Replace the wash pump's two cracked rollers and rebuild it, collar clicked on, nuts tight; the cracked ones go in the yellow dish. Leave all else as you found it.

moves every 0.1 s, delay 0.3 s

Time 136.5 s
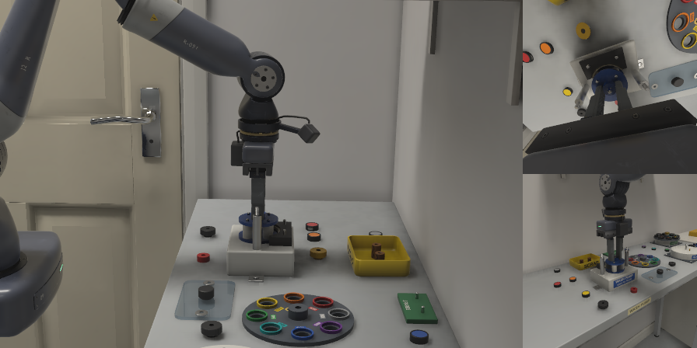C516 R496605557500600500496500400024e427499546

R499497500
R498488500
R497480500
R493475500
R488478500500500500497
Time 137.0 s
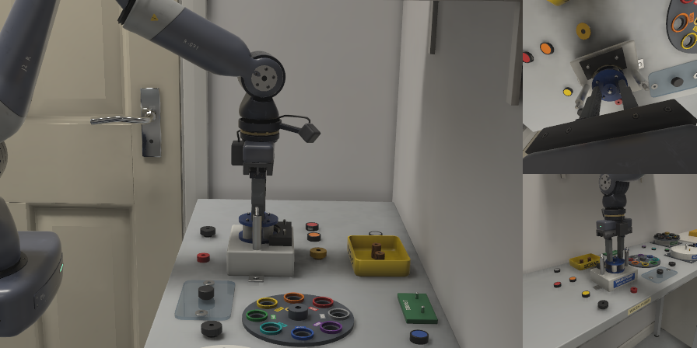C516 R496603557500600500496500400034e426499546

R479491500
R472506500
R466522501500499500500
R465533501
R468540501
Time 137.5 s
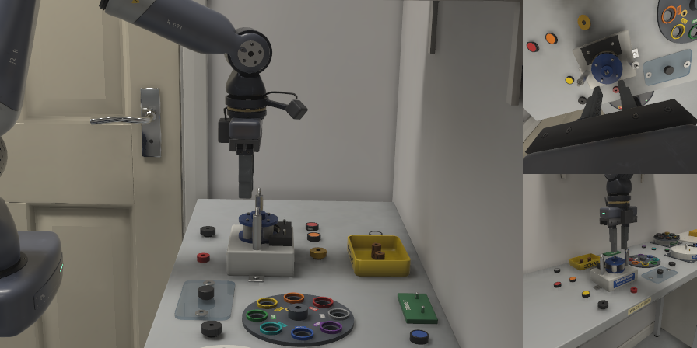C516 R489596557500600500496500400031e419495545

R476540500
R486533500
R494522500
R498511499
hold
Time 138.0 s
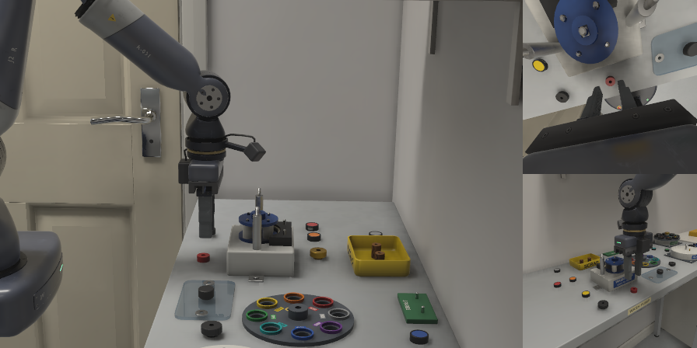C516 R474616558500600500497500400031e419495547

hold
hold
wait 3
R499506500500499500500
R499513501
R499514500
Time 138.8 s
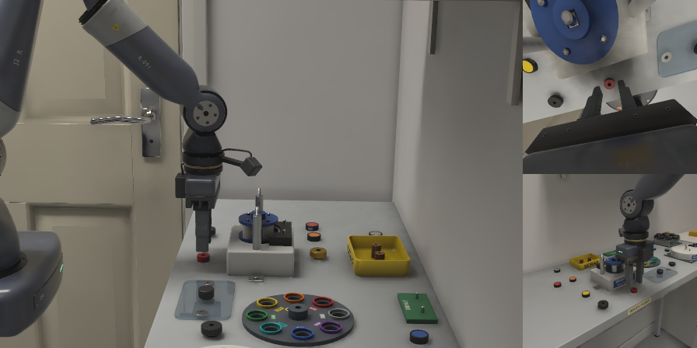C516 R473619558500600500497500400031e420496547

R500510500
R499505499
hold
hold
R500499500500500500481
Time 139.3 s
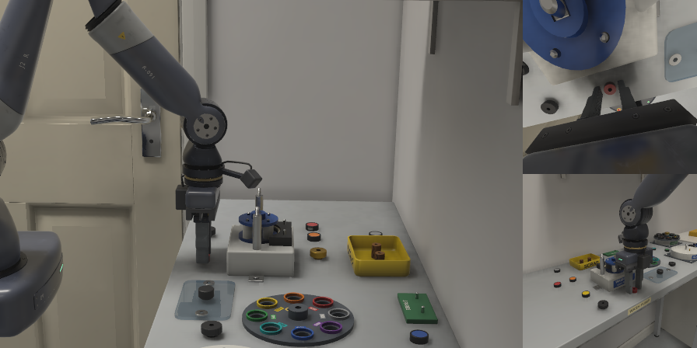C516 R473624558500600500498500400031e424498548

hold
hold
hold
hold
R499500499
